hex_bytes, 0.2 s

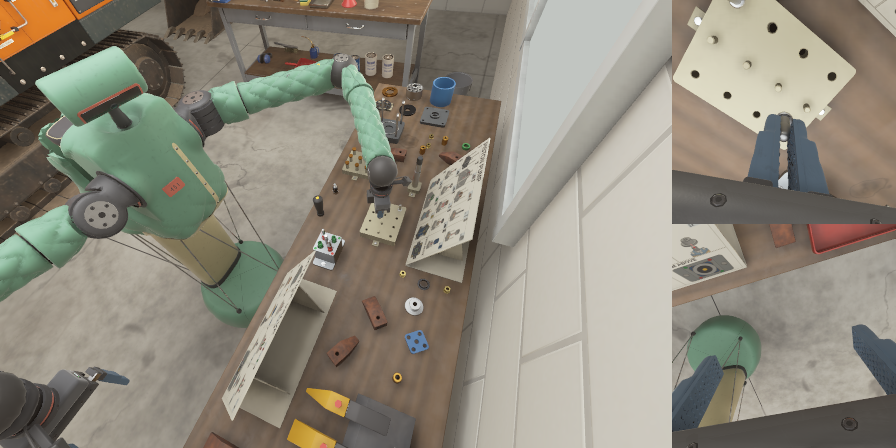R -500 625 19, 0 100 0, -42 0 -91, 110. L 84 864 620, 1 100 1, 4 0 -100, 8. Base. Camera 984, -7 83 56, 100 8 0

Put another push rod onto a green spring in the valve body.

8008008008008008000005E28DD79B7FB7FB6D3FFF800800800
